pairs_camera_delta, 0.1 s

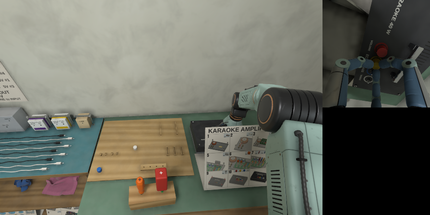R 361 159 852, 2 75 66, 13 -66 74, 15, tips 0 -15 132, 13 8 133, -14 8 132. Base. Camera 762, 0 -76 -65

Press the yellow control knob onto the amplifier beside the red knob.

position x=+0 y=+8 z=+7 rotation rx=-0.2 ry=-0.1 rz=+0.1 grip=-15 thumb thumb_x=+0 thumb_y=+20 thumb_z=-16 index index_x=-25 index_y=-15 index_z=-26 middle middle_x=+26 middle_y=-16 middle_z=-25
